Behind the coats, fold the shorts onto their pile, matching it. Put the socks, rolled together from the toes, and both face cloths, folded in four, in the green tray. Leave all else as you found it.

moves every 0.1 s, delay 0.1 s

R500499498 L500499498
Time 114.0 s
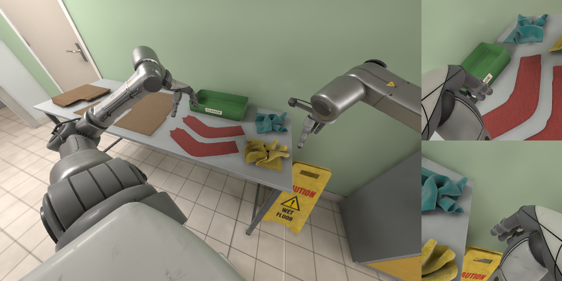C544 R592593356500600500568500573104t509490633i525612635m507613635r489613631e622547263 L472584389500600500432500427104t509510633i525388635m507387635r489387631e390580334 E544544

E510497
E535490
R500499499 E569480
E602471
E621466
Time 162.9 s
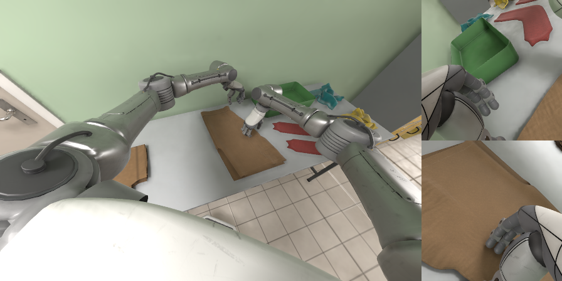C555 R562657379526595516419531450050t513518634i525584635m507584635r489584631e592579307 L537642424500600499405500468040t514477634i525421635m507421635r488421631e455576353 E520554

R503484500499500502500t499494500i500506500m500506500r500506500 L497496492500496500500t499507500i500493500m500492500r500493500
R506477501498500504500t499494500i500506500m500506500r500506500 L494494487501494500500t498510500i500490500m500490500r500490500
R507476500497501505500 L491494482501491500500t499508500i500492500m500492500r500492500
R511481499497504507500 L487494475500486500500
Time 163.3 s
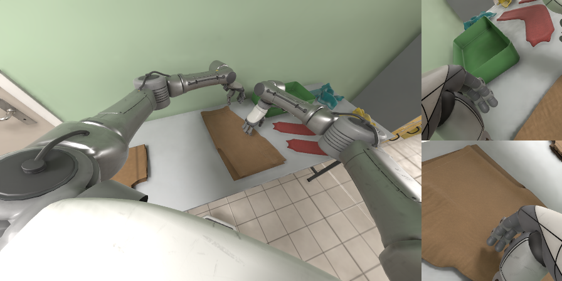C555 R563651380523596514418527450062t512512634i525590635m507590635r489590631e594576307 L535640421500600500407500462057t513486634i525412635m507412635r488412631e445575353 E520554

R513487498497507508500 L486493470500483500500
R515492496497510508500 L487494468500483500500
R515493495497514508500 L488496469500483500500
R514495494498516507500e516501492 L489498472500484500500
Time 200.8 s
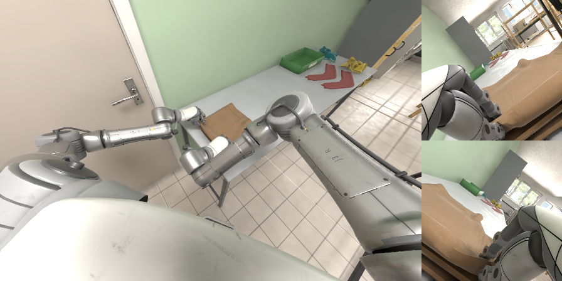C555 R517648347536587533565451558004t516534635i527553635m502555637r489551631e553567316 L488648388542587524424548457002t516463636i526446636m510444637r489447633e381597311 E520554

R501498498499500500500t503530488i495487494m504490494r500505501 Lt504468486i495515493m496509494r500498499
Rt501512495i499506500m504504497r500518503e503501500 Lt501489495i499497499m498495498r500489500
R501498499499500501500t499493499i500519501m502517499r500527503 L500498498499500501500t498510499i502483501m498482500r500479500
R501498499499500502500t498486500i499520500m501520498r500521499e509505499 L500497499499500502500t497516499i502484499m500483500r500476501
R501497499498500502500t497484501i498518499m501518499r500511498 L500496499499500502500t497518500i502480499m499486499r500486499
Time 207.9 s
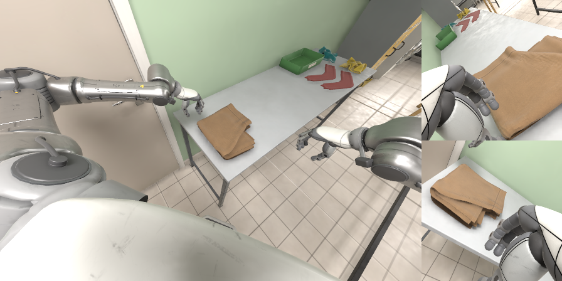C554 R591615321500600500450500586040t514523634i525579635m506579635r489579632e654570226 L479624381500600500413500450040t514477634i525421635m506421635r489421631e380557328 E520554

B501470535
B502460548
B503452559
B504444568
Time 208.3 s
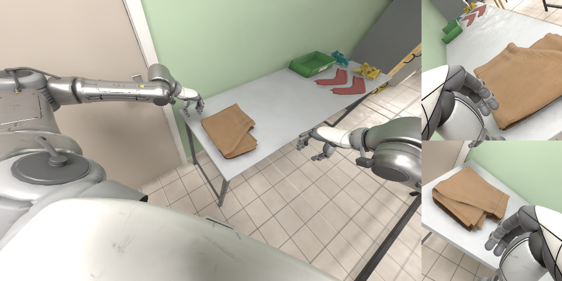C554 R592615320500600500450500586040t514523634i525579635m506579635r489579632e655570225 L479624381500600500413500450040t514477634i525421635m506421635r489421631e381558329 E520554

B504439574
B505436578
B505436579
B505436578
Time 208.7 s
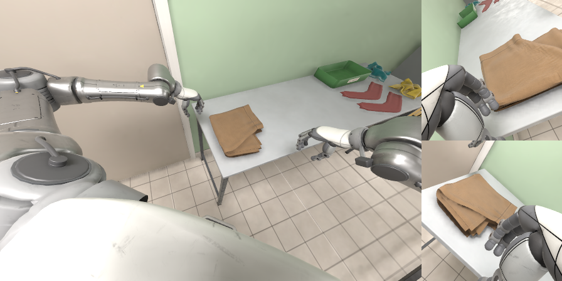C554 R592615321500600500450500586040t514523634i525579635m506579635r489579632e657570230 L479624382500600500413500450040t514477634i525421635m506421635r489421631e380558324 E520554

B504440574
B504445567
B503453558
B502462547
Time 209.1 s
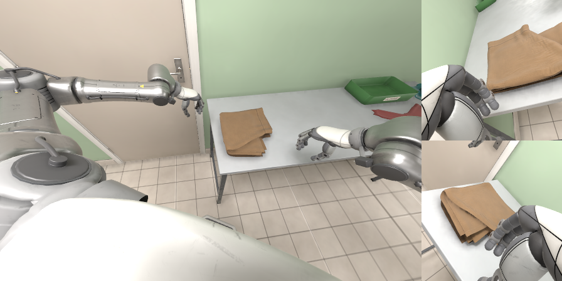C554 R591615321500600500450500586040t514523634i525579635m506579635r489579632e655570229 L479624382500600500413500450040t514477634i525421635m506421635r489421631e379558326 E520554

B501473534
B501484520
B501493508
B502492505
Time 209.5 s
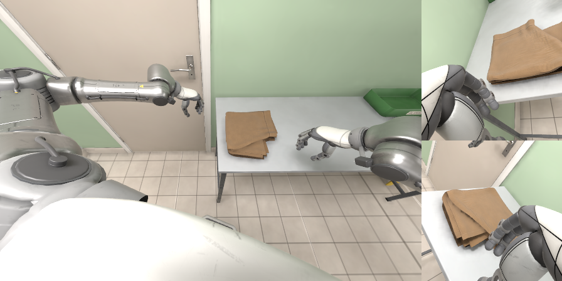C554 R591615321500600500450500586040t514523634i525579635m506579635r489579632e653570227 L478624382499600500413499450040t514477634i525421635m506421635r489421631e379557329 E520554

B504483509
B507471516
B510462521
B513453527
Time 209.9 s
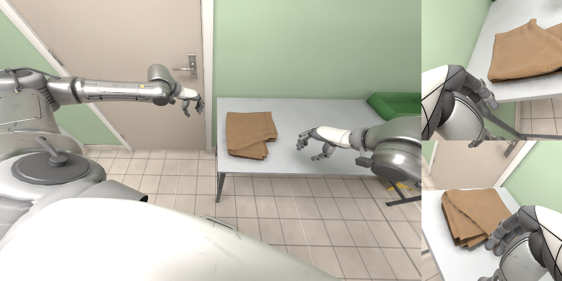C554 R592615320501600500450501586040t514523634i525579635m506579635r489579632e656570225 L480624381500600500413500450040t514477634i525421635m506421635r489421631e382558328 E520554

B515445531
B517439535
B518435537
B519433539
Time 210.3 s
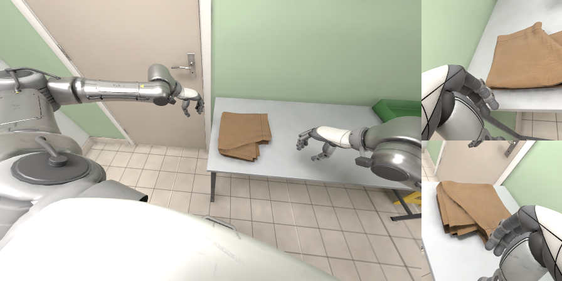C554 R592615321500600500450500586040t514523634i525579635m506579635r489579632e654570226 L479624382500600500413500450040t514477634i525421635m506421635r489421631e380558329 E520554

B520432539
B520433539
B518435537
B516440535
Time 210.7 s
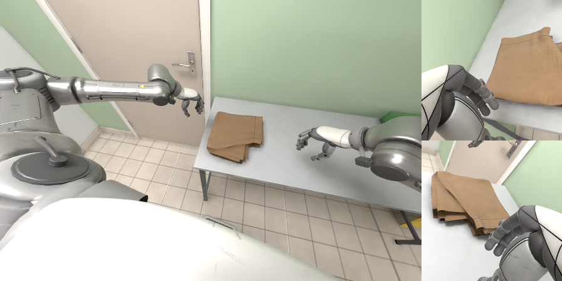C554 R591615321500600500450500586040t514523634i525579635m506579635r489579632e657570228 L479624382500600500413499450040t514477634i525421635m506421635r489421631e382558327 E520554

B515445531
B513453527
B511462522
B508471517
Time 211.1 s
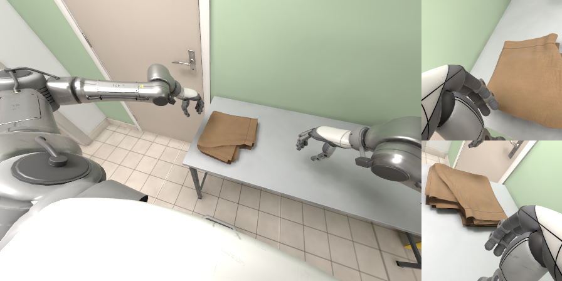C554 R591615321500600500450500586040t514523634i525579635m506579635r489579632e654570227 L478623382499600500413499450040t514477634i525421635m506421635r489421631e380558328 E520554

B505481511
hold
B500496501
B500494500
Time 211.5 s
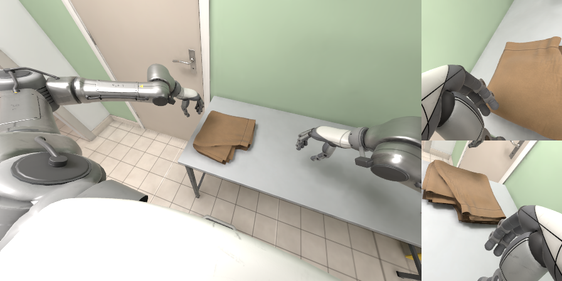C554 R591615321500600500450500586040t514523634i525579635m506579635r489579632e652570226 L478624381499600500413499450040t514477634i525421635m506421635r489421631e378557328 E520554

B501488500
B501482500
B501476500
B502471500
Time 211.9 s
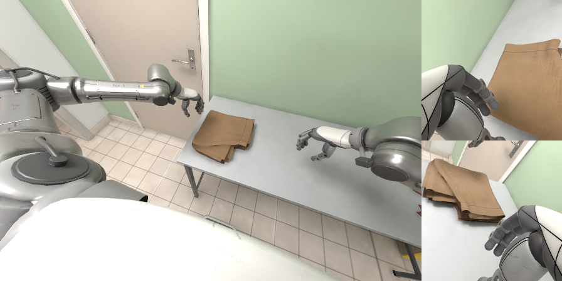C555 R592615320500600499450501586040t514523634i525579635m506579635r489579632e656570225 L479624381500600499413500450040t514477634i525421635m506421635r489421631e382558328 E520554

B502466500
B502462500
B502457500
B503453500
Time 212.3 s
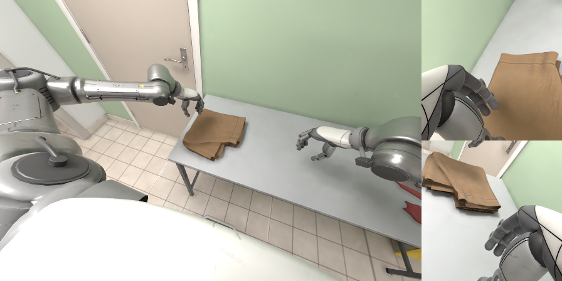C554 R592615320500600500450500586040t514523634i525579635m506579635r489579632e656570225 L479624381500600500413500450040t514477634i525421635m506421635r489421631e383557328 E520554

B503448500
B503444500
B503440500
R501499498 B503438500
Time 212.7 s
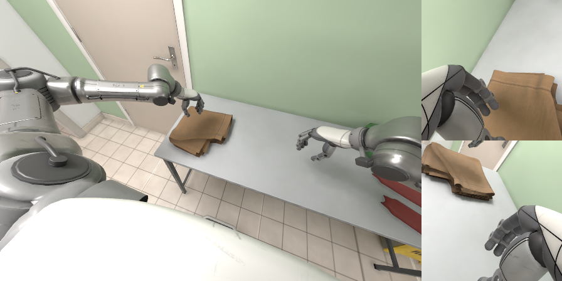C554 R592615320500600500450500586040t514523634i525579635m506579635r489579632e654570226 L479624381500600500413500450040t514477634i525421635m506421635r489421631e380558328 E520554

B503434500
B504431500
B504429500
B504427500
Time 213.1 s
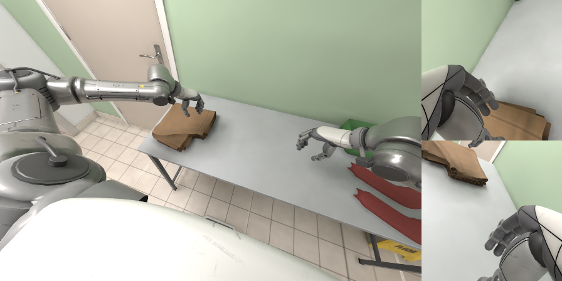C554 R592615321500600500450500586040t514523634i525579635m506579635r489579632e658570225 L479624381500600500413500450040t514477634i525421635m506421635r489421631e384558328 E520554

B504425500
B504423501
B504422500
B504421500
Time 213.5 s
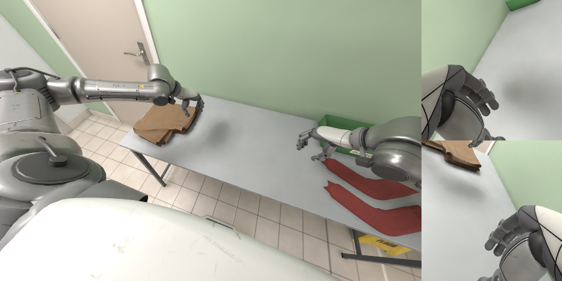C554 R592615320500600500450500586040t514523634i525579635m506579635r489579632e658570224 L479624381500600500413500450040t514477634i525421635m506421635r489421631e384557327 E520554

B504422500
B504422500
B504422500
B504422500
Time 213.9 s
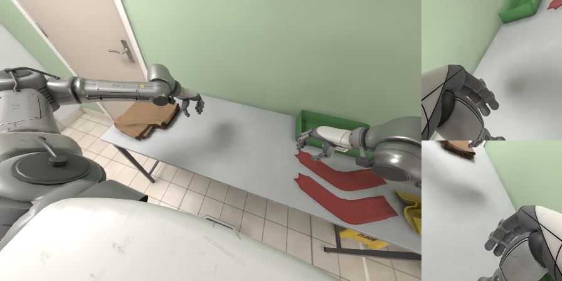C554 R591615321500600500450500586040t514523634i525579635m506579635r489579632e653570226 L479624381500600500413499450040t514477634i525421635m506421635r489421631e380558329 E520554

B504424501
B504426500
B504427500
B504429500
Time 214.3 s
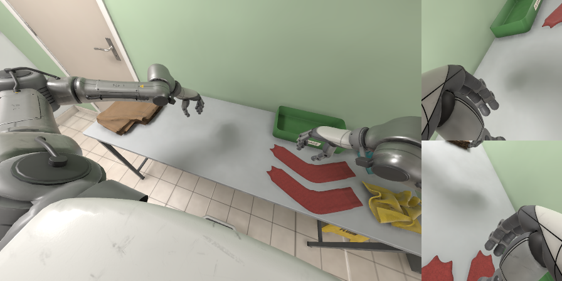C554 R591615321500600500450500586040t514523634i525579635m506579635r489579632e653570226 L479624381499600500413499450040t514477634i525421635m506421635r489421631e380558329 E520554

B504432500
B504435500
B503438500
B503442500
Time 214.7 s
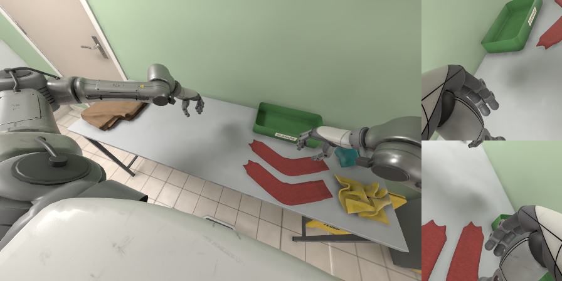C554 R591615321500600500450500586040t514523634i525579635m506579635r489579632e656570225 L479624381499600500413499450040t514477634i525421635m506421635r489421631e383558328 E520554

B503446500
B503450500
B502454501
B502458500
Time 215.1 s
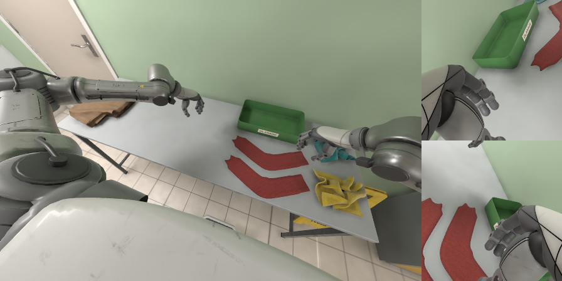C554 R591615321500600500450500586040t514523634i525579635m506579635r489579632e653570226 L479624381499600500413499450040t514477634i525421635m506421635r489421631e380558329 E520554

B502463500
B502468500
B502473500
B501478500
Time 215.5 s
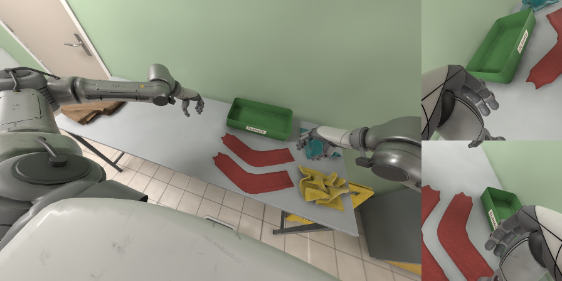C554 R591615321500600500450500586040t514523634i525579635m506579635r489579632e654570226 L479624382499600500413499450040t514477634i525421635m506421635r489421631e381558328 E520554

B501483500
B500489500
B500494500
hold
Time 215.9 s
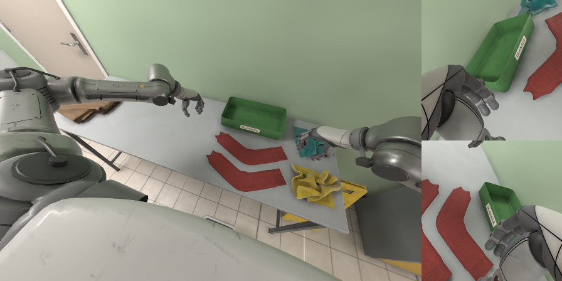C554 R591615321500600500450500586040t514523634i525579635m506579635r489579632e653570226 L479624381499600500413499450040t514477634i525421635m506421635r489421631e379558329 E520554

hold
hold
hold
hold
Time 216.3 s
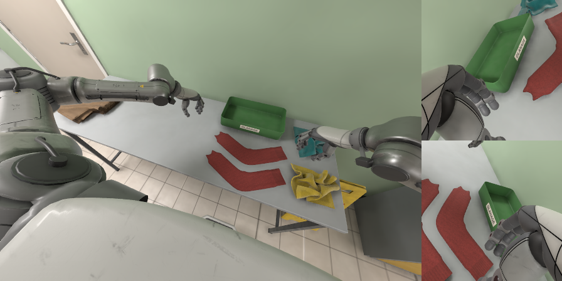C554 R592615320500600500450500586040t514523634i525579635m506579635r489579632e654570226 L479624381500600500413499450040t514477634i525421635m506421635r489421631e380557328 E520554

E496500
E479503
E451507
E428511
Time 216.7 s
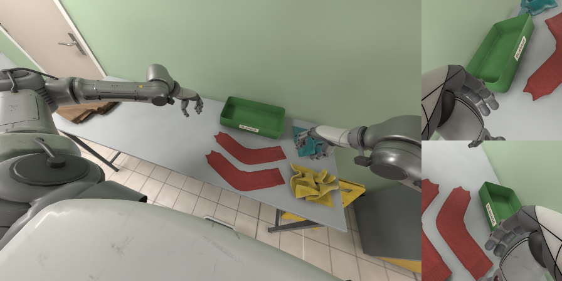C555 R588615324500600500446500584040t514523634i525579635m506579635r489579632e654570232 L473624381500600500415499447040t514477634i525421635m506421635r489421631e376557324 E518555

E423511
E442508
hold
hold
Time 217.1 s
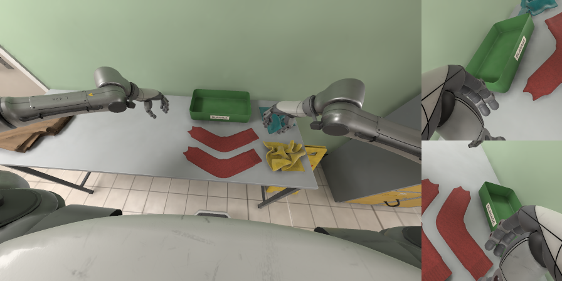C557 R559614345500600500425500566040t514523634i525579635m506579635r489579632e648569275 L433623367500600500433499425040t514477634i525421635m506421635r489421631e356557286 E502557

hold
hold
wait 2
R500499498500498500500 L503499497500502500500
R499499498500496500500 L506499494500505500500
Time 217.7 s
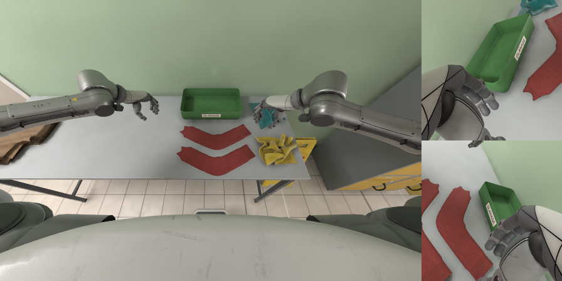C557 R556614347500600500423500564040t514523634i525579635m506579635r489579632e647569279 L429623365500600500436499424040t514477634i525421635m506421635r489421631e355557282 E500557

R498500497500493500500 L510500491500508500500
R497501496500490500500 L513501489500511500500
R496503495500488500500 L517502486500514500500
R495505495500486500500 L520503484500516500500
